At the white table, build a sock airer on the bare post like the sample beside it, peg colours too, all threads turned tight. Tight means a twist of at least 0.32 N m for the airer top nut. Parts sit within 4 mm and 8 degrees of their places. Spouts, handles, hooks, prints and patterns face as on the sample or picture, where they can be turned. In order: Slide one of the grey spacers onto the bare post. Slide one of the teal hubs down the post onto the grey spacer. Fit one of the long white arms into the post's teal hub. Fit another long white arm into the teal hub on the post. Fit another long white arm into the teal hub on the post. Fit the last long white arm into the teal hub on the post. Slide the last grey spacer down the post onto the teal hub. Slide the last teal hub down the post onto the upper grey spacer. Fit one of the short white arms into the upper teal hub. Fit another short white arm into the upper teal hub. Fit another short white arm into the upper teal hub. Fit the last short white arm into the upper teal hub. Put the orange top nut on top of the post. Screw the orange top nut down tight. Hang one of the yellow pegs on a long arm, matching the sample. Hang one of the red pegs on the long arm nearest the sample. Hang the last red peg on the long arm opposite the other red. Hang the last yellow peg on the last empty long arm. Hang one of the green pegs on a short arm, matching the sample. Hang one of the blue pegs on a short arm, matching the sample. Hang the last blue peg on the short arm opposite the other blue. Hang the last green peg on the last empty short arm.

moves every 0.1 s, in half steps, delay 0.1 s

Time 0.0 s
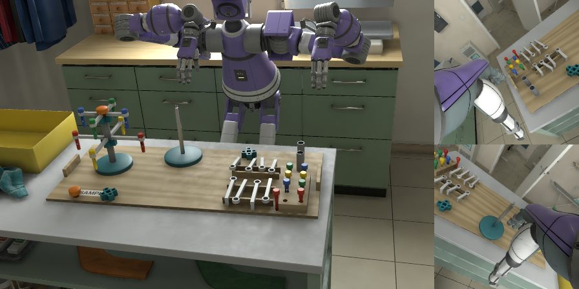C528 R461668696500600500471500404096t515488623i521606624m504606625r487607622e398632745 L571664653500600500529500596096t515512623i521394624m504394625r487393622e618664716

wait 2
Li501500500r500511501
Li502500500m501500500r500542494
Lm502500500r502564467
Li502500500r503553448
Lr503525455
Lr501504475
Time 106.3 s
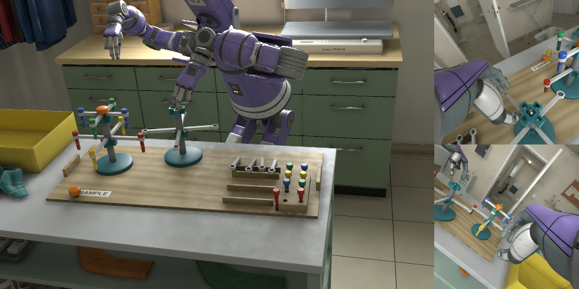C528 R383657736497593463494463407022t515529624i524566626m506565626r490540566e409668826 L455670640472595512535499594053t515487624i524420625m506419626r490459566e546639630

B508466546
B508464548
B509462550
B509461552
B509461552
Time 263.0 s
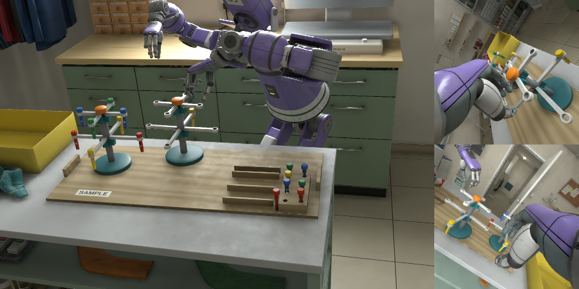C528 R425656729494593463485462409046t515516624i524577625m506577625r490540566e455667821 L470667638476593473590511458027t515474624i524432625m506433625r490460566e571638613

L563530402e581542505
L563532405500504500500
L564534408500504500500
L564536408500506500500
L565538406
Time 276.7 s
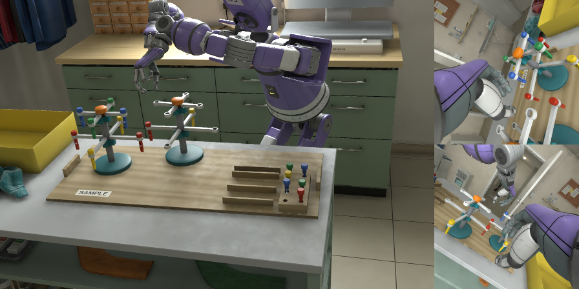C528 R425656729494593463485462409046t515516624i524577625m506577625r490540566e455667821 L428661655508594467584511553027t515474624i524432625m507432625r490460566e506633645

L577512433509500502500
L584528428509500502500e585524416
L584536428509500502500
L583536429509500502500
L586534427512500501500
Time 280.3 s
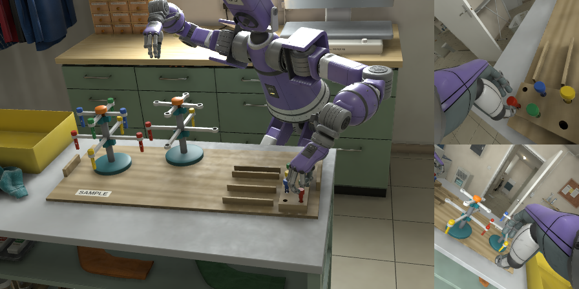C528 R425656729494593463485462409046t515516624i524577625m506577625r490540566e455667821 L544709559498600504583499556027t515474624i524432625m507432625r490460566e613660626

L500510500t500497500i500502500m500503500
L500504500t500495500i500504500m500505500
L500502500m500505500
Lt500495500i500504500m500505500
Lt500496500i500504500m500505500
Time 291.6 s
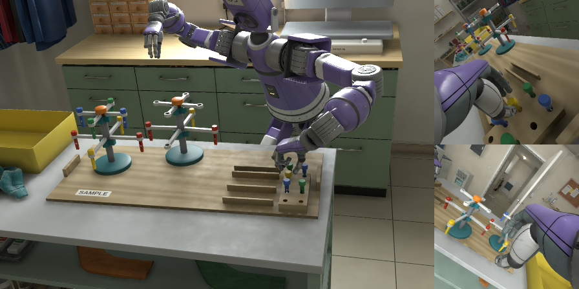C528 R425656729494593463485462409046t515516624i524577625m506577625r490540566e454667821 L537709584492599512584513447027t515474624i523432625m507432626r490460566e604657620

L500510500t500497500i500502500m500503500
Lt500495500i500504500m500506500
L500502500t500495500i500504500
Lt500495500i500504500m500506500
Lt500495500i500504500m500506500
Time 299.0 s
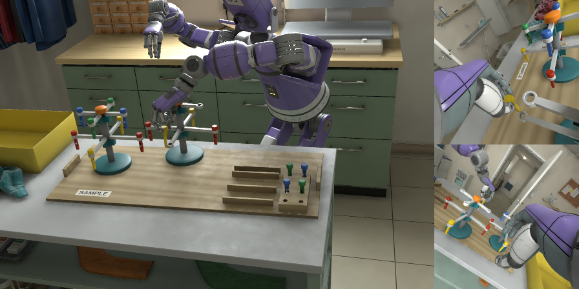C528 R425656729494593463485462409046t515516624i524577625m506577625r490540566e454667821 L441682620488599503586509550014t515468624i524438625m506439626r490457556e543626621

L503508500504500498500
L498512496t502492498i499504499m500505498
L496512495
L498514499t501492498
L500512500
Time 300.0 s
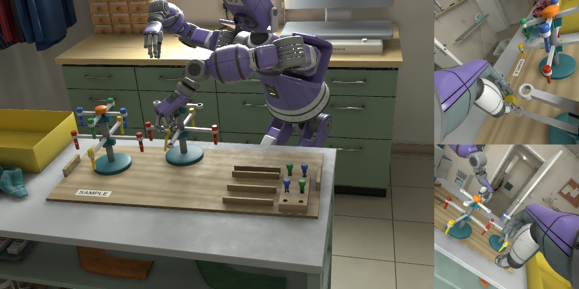C528 R425656729494593463485462409046t515516624i524577625m506577625r490540566e454667821 L443685621489599507586506550014t516468624i523438625m506439626r490457556e544628620

L500528500500516500500
L501544498500524500500e505528486
L501548498499528502500e504534485
L501544498500526500500e502534487
L501542498501520498500t499493498r500500501e500530490
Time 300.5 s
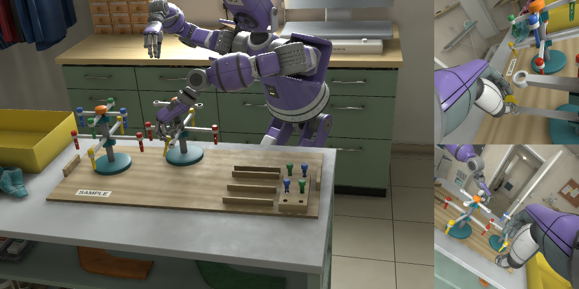C528 R425656729494593463485462409046t515516624i524577625m506577625r490540566e454667821 L442692621490599508593507536013t516467624i523439625m506439626r490457556e544633618

L494528501500512500500t501494498i501497501m500501500
L490526503500506497500m500499500r500501502
L492526504t501493498i501497501m499500500r500501502
Lt500495499m500501499r500501502
Lt500495499m500501500
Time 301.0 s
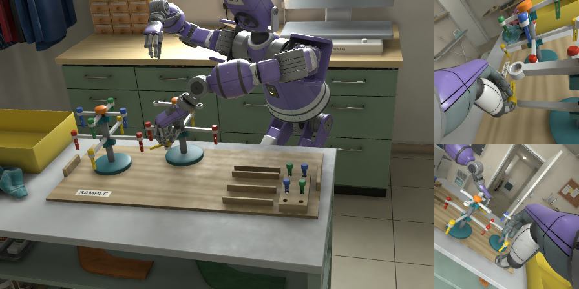C528 R425656729494593463485462409046t515516624i524577625m506577625r490540566e455667821 L441695621489599509596508526008t515466624i523442623m506443624r490458557e543637617

Lr500500501
L500522503
L500518503
L500512503
L500508503
L500504503
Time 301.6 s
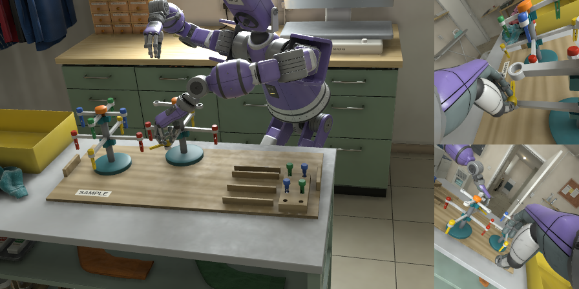C528 R425656729494593463485462409046t515516624i524577625m506577625r490540566e455667821 L441695621490599509596507526009t515466624i523442623m506442625r490458559e543637617

L502500501
L500494500
L500490500i500500501m500503499
L499486502t501495498i500502500m500504498
L500484500t500496499r500500499
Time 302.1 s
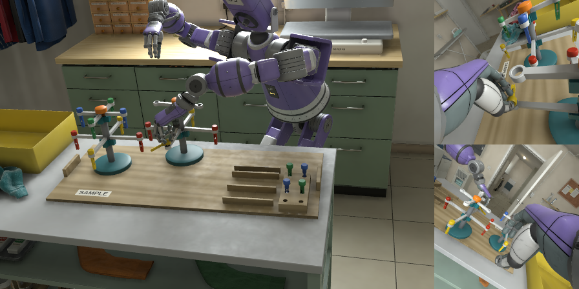C528 R425656729494593463485462409046t515516624i524577625m506577625r490540566e454667821 L441694621491599509596506526008t515464624i523440624m506442625r490458559e543636617

L500482500t500496499i499503499m500504498r500500498
L500488500r500499498
hold
hold
L501494496501492496500
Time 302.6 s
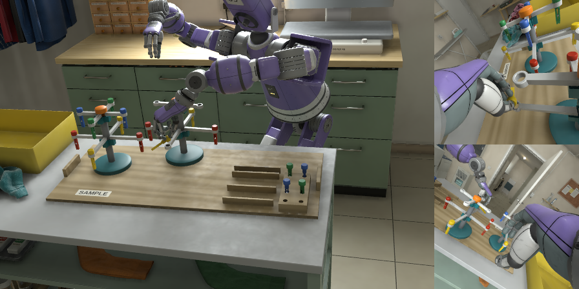C528 R425656729494593463485462409046t515516624i524577625m506577625r490540566e454667821 L441691621491599509596506526007t516464624i523442624m507442625r490457557e544635617

L504486491500482493500
L504480488503474490500
L505478486502468487500e482464521
L502476487504464485500
L503478490504462485500
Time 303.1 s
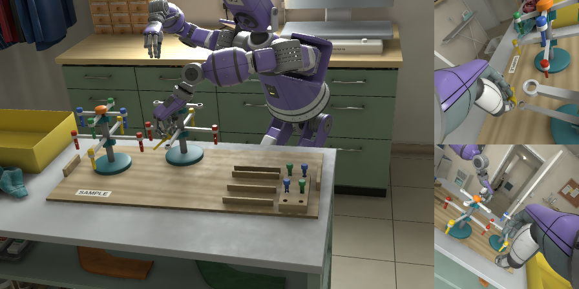C528 R425656729494593463485462409046t515516624i524577625m506577625r490540566e454667821 L443687618498599510589498545007t516464624i523442624m507442625r490457557e541631620

L502482491506462485500
L500484493506462485500
L499484494508462486500
L500486497507464488500
L500488497508464489500
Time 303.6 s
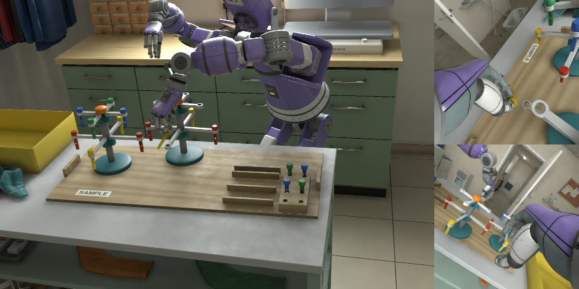C528 R425656729494593463485462409046t515516624i524577625m506577625r490540566e454667821 L443682616506598517567484572007t516464624i523442624m507442625r490457557e534625626

L500488497511464488500e467492525
L497490498511462488500
L496490499511462488500
L497490500513464490500t499497499m499504498e468516513
L499492502513464492500e473518510
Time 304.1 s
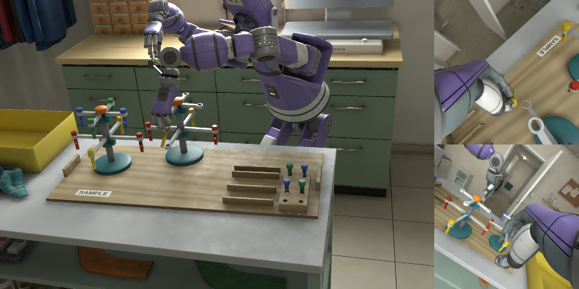C528 R425656729494593463485462409046t515516624i524577625m506577625r490540566e454667821 L443679617508595529538470588007t516464624i523442624m507442625r490457557e525624632

L500494500513464492500
L499494502513464492500
L498494503514464495500
L498496503515462496500
L499498502515464496500
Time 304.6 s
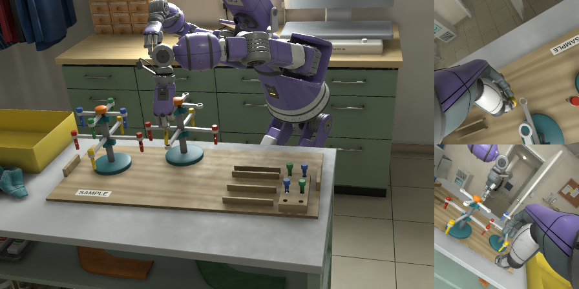C528 R425656729494593463485462409046t515516624i524577625m506577625r490540566e454667821 L442677618501591542506458590007t515464624i523442624m506442625r490457557e518628635

L499498502515464496500
L499500504516464499500
L499500504516464499500
L500500503514464501500
L499500504515464504500t499497499
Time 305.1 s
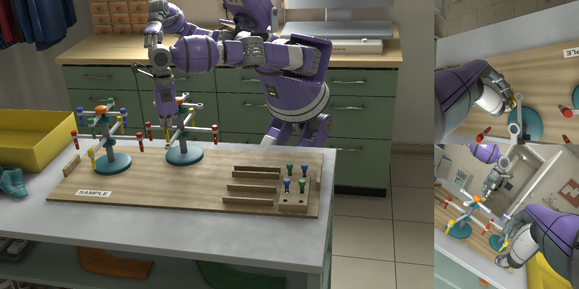C528 R425656729494593463485462409046t515516624i524577625m506577625r490540566e454667821 L441676619487584553477446581007t515464624i523442624m506442625r490457557e514631637

L502502504515464504500e513498490
L503502502516466505500
L502502504515464506500
L501504506515464506500
L501502506514466508500
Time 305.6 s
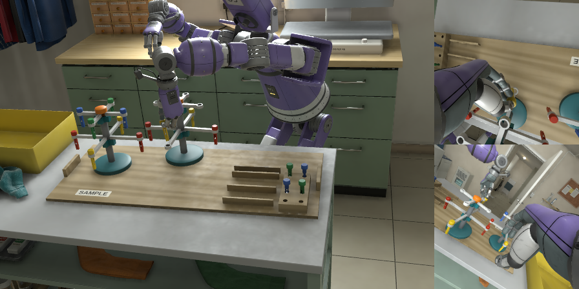C528 R425656729494593463485462409046t515516624i524577625m506577625r490540566e454667821 L441677620465575555456434561007t515464623i523443624m506442625r490457557e517631634

L502504504514464508500
L504504505513464510500
L504504505511464508500e538490479
L502504507510464510500
L502506507510464513500
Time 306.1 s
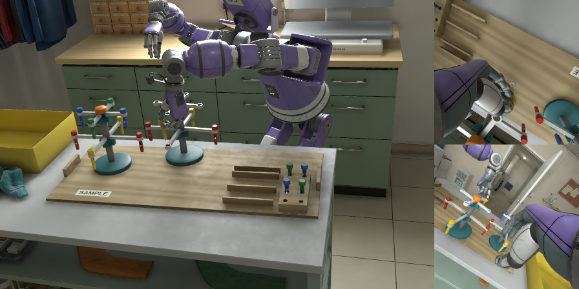C528 R425656729494593463485462409046t515516624i524577625m506577625r490540566e454667821 L440677621442566548446425538007t515464623i523443624m506442625r490457557e526631627

L502508507510466513500
L501506506509468512500t500496499i500502500r500500499
L501508506506476509500i500501500
L502510504504484505500
L502508501502492504500
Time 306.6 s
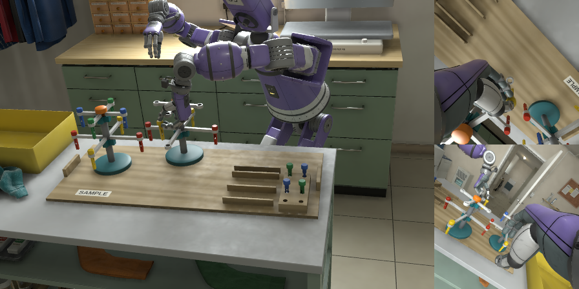C528 R425656729494593463485462409046t515516624i524577625m506577625r490540566e455667821 L440679622425556534446418518006t515464623i523443624m506442625r490457556e535629623

hold
L500500500500500500500
hold
hold
L508502493
L516504485e515494496
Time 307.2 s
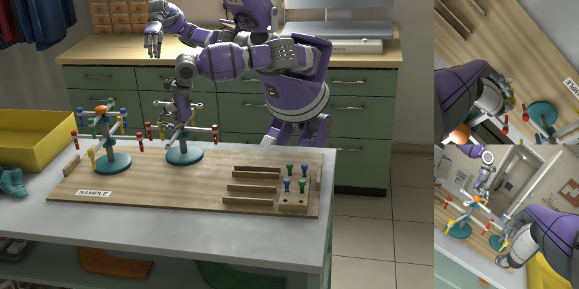C528 R425656729494593463485462409046t515516624i524577625m506577625r490540566e454667821 L440680622424555533447417516006t515464623i523443624m506442625r490457556e537630622

L522512481e520498493
L519514484
L513512490
hold
hold
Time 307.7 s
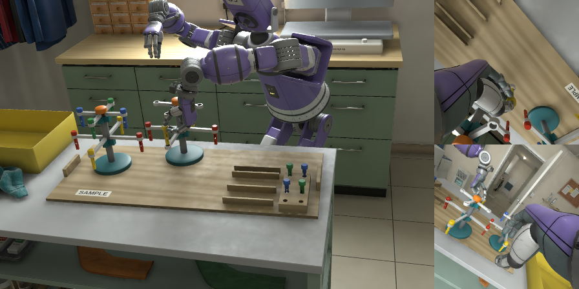C528 R425656729494593463485462409046t515516624i524577625m506577625r490540566e454667821 L444682619424555533447417516006t515464623i523443624m506442625r490457556e541630620

hold
L498504503
L496506505
L496508505
L498508503
L499512502
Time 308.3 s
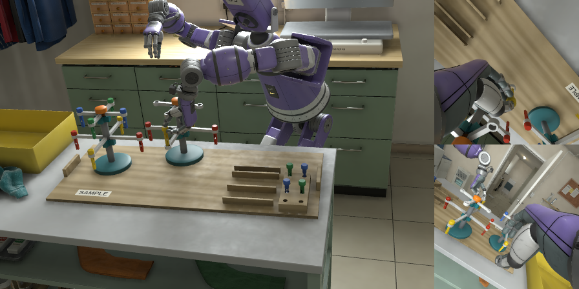C528 R425656729494593463485462409046t515516624i524577625m506577625r490540566e454667821 L444683620424555533447417516006t515464623i523443624m506442625r490457556e540630620

L500514500
hold
hold
hold
L502510501
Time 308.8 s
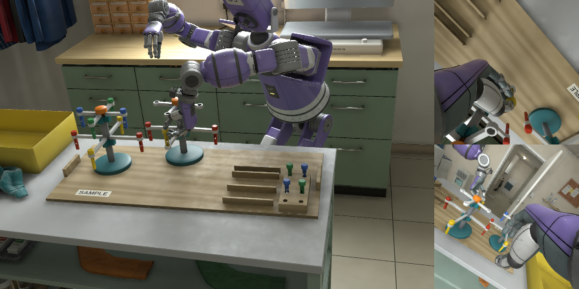C528 R425656729494593463485462409046t515516624i524577625m506577625r490540566e454667821 L444685620424556533447417516006t515464624i523443624m506442625r490457556e540631620

L502520501
L500526500
L500526500
L502526501
L502524501
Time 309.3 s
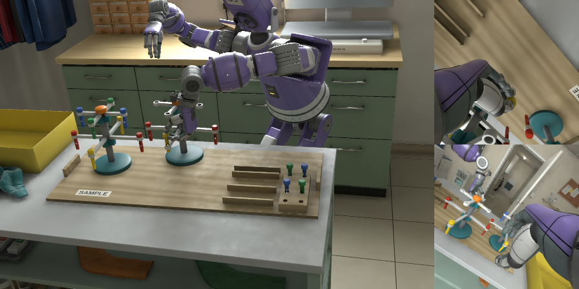C528 R425656729494593463485462409046t515516624i524577625m506577625r490540566e454667821 L444690620424555533447417516006t515464623i523443624m506442625r490457556e540633619

L500526500
L500526500t500497500m500503499
Lt500499500m500501500
L503502500t500501500i500499500m500499500
Li500498500m500499500
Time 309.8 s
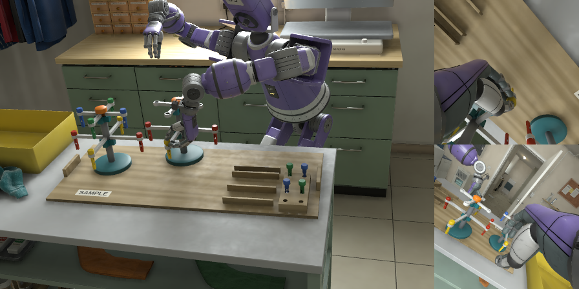C528 R425656729494593463485462409046t515516624i524577625m506577625r490540566e454667821 L444696620424555533447417516007t515464624i523443624m506442625r490457556e540636618

Lt500502499i500497500m500498499
Lt500503500i500497500m500497500
Lt500507500i500494500m500493500r500501502
Lt500507501i501494501m500493501r500501505
Li501495501r500501505
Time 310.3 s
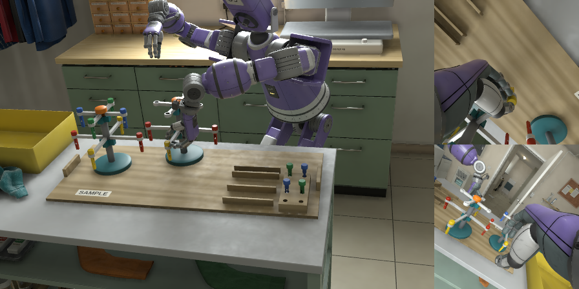C528 R425656729494593463485462409046t515516624i524577625m506577625r490540566e454667821 L444696620424555533447417516014t515468624i523439624m506438625r490457556e540636618

L510496497i501497501r500501505
L516494495t500502500r500501505
L522492494r500501504
L519492494i500499500r500501503
L512494497
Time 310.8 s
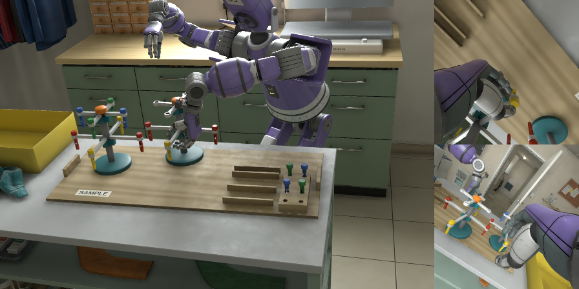C528 R425656729494593463485462409046t515516624i524577625m506577625r490540566e454667821 L447694619424555533447417516025t514473624i524434625m506433625r490459564e543635617

L504498498
hold
hold
L498494499498504499500
L497486498498512496500e490492507
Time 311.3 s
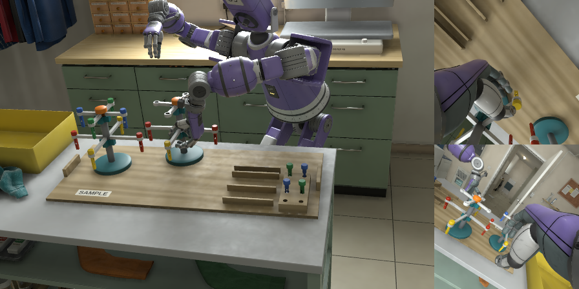C528 R425656729494593463485462409046t515516624i524577625m506577625r490540566e454667821 L449694619424556533447417516026t514474624i524433625m506433625r490460566e545635617

L495484496496522495500e480492510
L495486496496528492500
L495488496494534491500
L494490495493538490500
L492492497492538491500
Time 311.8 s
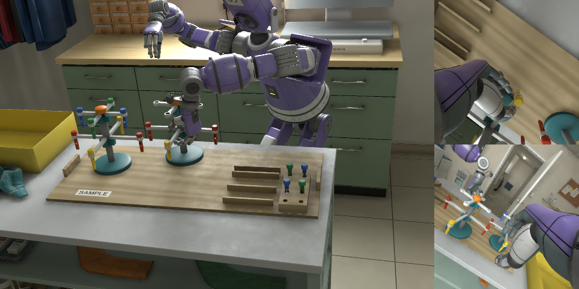C528 R425656729494593463485462409046t515516624i524577625m506577625r490540566e454667821 L448690618437562547447421532026t514474624i524433625m506433625r490460566e539634619

L494494498493536492500
L494494498490538493500
L494496498490538493500
L493496500489538494500
L493496500489536494500
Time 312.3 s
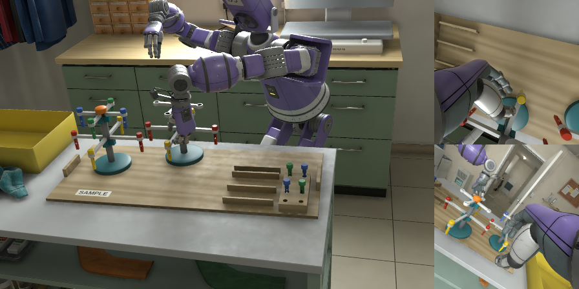C528 R425656729494593463485462409046t515516624i524577625m506577625r490540566e454667821 L447689618461569560456428554026t514474624i524433625m506433625r490460566e529636623

L493494500489536494500
L493496500488538496500e472496521
L494496501490538497500
L494496501488538499500
L493498502488538499500
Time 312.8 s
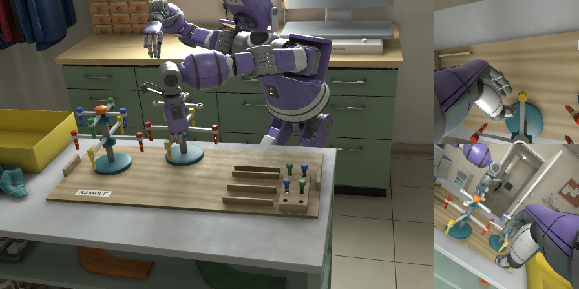C528 R425656729494593463485462409046t515516624i524577625m506577625r490540566e454667821 L447688618484576563476436572026t514474624i524433625m506433625r490460566e521636628

L493496502488538499500
L493496502487538500500
L493496502487538500500
L493496502489536502500
L493496502489538504500e499488504
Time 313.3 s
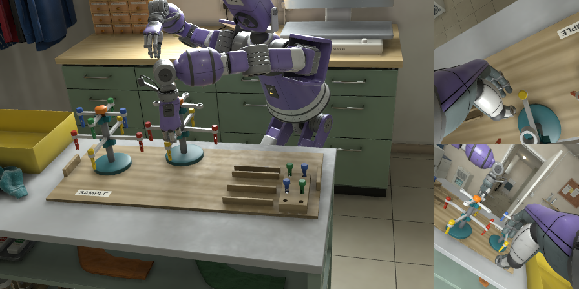C528 R425656729494593463485462409046t515516624i524577625m506577625r490540566e454667821 L446687618506583556503444583026t514474624i524433625m506433625r490460566e518636631

L495498504489538504500
L495498504489538504500
L495498504489538504500
L495498504488538506500
L495498504490538507500
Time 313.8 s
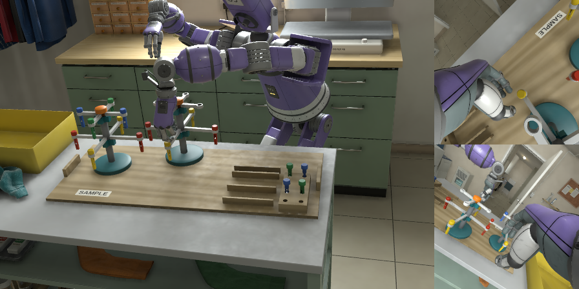C528 R425656729494593463485462409046t515516624i524577625m506577625r490540566e454667821 L445687619520588543534453582026t514474624i524433625m506433625r490460566e518634631

L495498504491538508500
L496498505491538508500
L496498505491536508500e517492490
L498500503493538510500
L496500505494538508500
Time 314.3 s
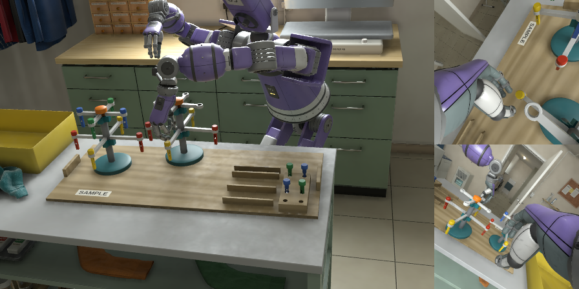C528 R425656729494593463485462409046t515516624i524577625m506577625r490540566e454667821 L444687619525593527563463569026t514474624i524433625m506433625r490460566e522632629

L496502505496538509500
L496500505494538511500
L498500503496538512500e521500486
L498500503496538512500
L498500503497538510500
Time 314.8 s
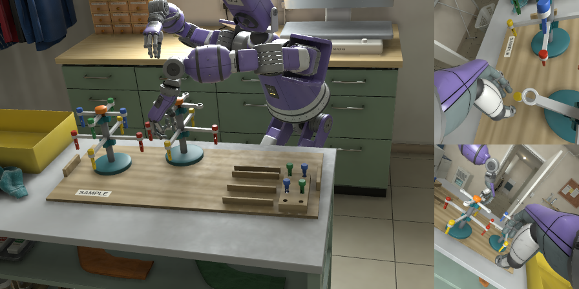C528 R425656729494593463485462409046t515516624i524577625m506577625r490540566e454667821 L443687620524596514586473544026t514474624i524433625m506433625r490460566e527633625

L498504503499538512500
L498502503499540512500
L499504504499540512500
L499502502500538513500
L499504502502538511500
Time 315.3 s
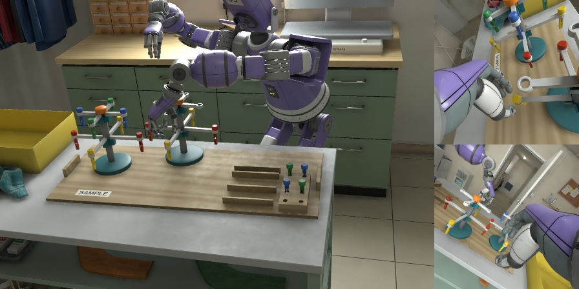C528 R425656729494593463485462409046t515516624i524577625m506577625r490540566e454667821 L442688620517598504598483511026t514474624i524433625m506433625r490460566e532637621

L499504502503538512500
L498504503503540512500
L499506502503540512500e503526492
L499506502504538511500
L499508502506536509500
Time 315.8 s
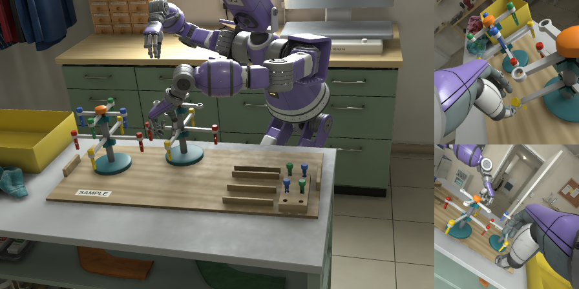C528 R425656729494593463485462409046t515516624i524577625m506577625r490540566e454667821 L441689621507600503597494476026t514474624i524433625m506433625r490460566e534645618

L499510502506536509500
L500512500504530508500
L500510500504522505500
hold
hold
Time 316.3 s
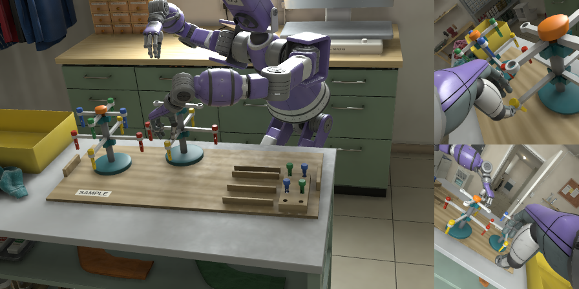C528 R425656729494593463485462409046t515516624i524577625m506577625r490540566e454667821 L441691621502600506588501452026t514474624i524433625m506433625r490460566e532651618

hold
L499518502498500499500
L499532502497502498500
L499530502
L498512499t501498500i500502500m501503500
L500506500t501496500i500504500m501505500
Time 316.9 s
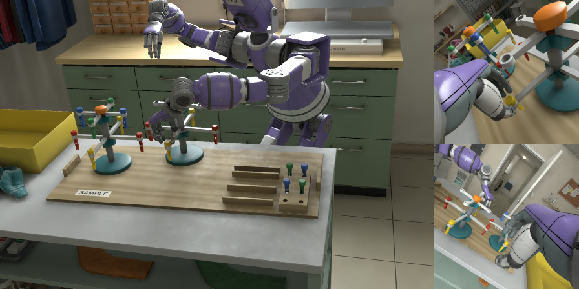C528 R425656729494593463485462409046t515516624i524577625m506577625r490540566e454667821 L441696621503600504587499451026t514474624i524433625m506433625r490460566e531654618

Lm500505500
Lt500496500i500504500m500506500
Lt500497500i500504500m500506500
Lt500501500i500504500m500500499
L501500498500498500500i500504500
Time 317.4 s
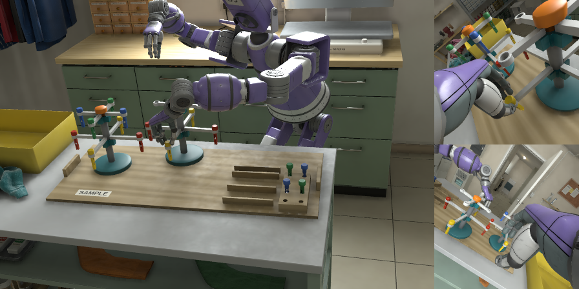C528 R425656729494593463485462409046t515516624i524577625m506577625r490540566e454667821 L441696621503600504587499452016t515470624i524438625m507439626r490460566e531654618

L501502498500492500500i500505500m500499499e510488497
L501502498500484500500t500495499i499501499m500504499e515490494
L503500500500474500500t500492499i499502499m500506499r500500498
L503502500500468500500t500494499i499501499m500505499r500500497
L502500501500464500500t501494499
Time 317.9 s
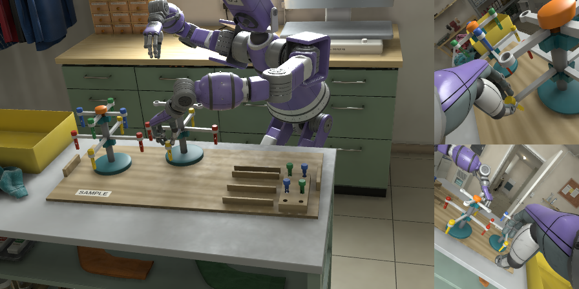C528 R425657729494593463485462409046t515516624i524577625m506577625r490540566e454667821 L441696621503600505592499461015t515470624i524440625m507439625r490460565e534652617

L502502501500462500500t501493498i499503499m499505498r500500497
L500500500500460500500t501492498i499504499m499506498r500500497e519474494
L503500500502462501500t501491498
L503500500500462500500t501490497i499505498m500507497r500500497
L503502500500462500500e505468504
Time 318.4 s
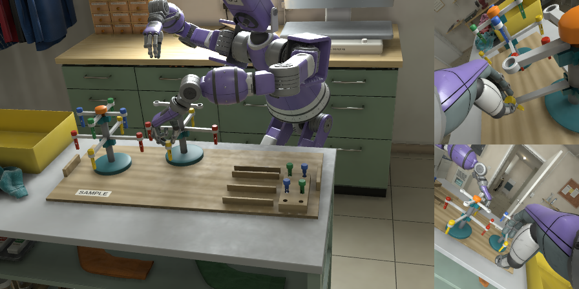C528 R425656729494593463485462409046t515516624i524577625m506577625r490540566e454667821 L441696621501600505600500494014t515469624i523440625m506440625r490460560e539647616

L500502500500462500500r500499497
L500502500500466500500
L502502501500472500500
L502502501500480500500r500499499
hold
